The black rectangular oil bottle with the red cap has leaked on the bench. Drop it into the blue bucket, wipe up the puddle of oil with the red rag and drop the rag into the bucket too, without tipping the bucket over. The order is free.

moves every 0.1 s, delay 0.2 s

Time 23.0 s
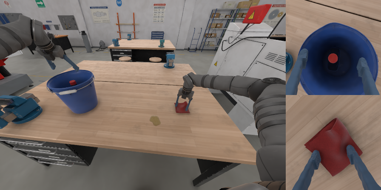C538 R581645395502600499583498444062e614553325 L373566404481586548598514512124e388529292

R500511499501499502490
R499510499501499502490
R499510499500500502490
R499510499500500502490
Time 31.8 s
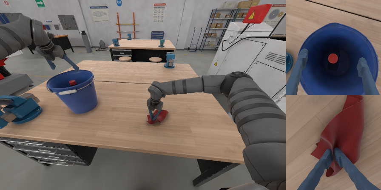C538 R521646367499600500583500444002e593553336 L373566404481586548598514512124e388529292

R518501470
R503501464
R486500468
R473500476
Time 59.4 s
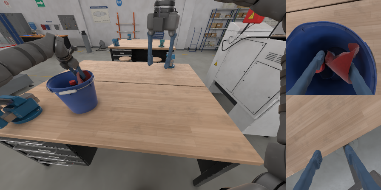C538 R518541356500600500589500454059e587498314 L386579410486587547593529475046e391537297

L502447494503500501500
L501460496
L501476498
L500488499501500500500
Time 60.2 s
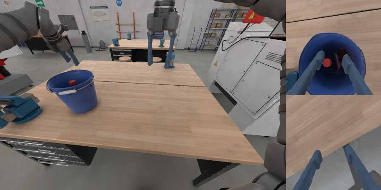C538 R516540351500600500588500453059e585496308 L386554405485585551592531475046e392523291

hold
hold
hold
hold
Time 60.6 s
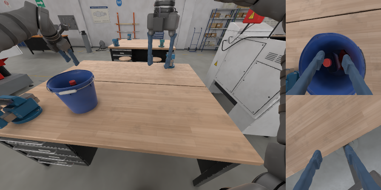C538 R520537354500600500588500452059e587494311 L390552408486585551592531475046e395520295

hold
hold
hold
hold
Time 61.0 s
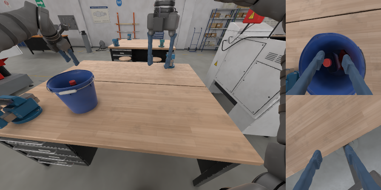C538 R520537354500600500588500452059e587494311 L390552408486585551592531475046e395520295

hold
hold
hold
hold
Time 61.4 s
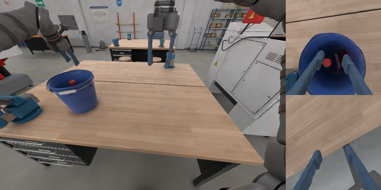C538 R520537354500600500588500452059e587494311 L390552408486585551592531475046e395520295

hold
hold
hold
hold
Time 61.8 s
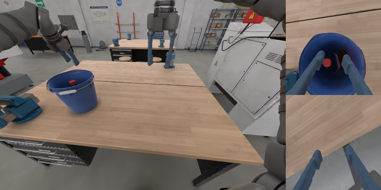C538 R520537354500600500588500452059e587494311 L390552408486585551592531475046e395520295

done
